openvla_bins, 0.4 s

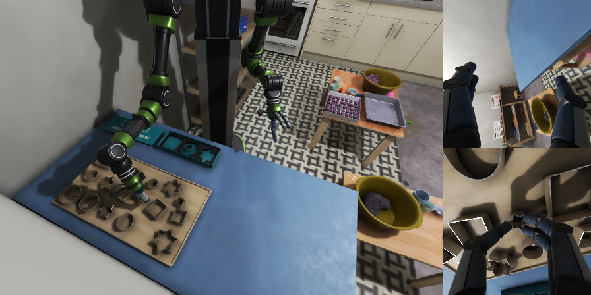R -325 203 840, -1 64 77, -72 -53 44, 16, tips 0 -16 144, 12 19 147, -12 14 145. L 267 -66 931, 16 92 -35, -7 36 93, 126, tips 0 75 145, 12 -74 147, -12 -74 147. Base. Camera 1612, 1 -64 -77

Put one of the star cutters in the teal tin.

129 120 118 128 128 128 1 128 127 129 128 128 128 128 128 128 128 128 128 128 128 128 255 128 128 128 128 128 128 128 128 128 128 128 128
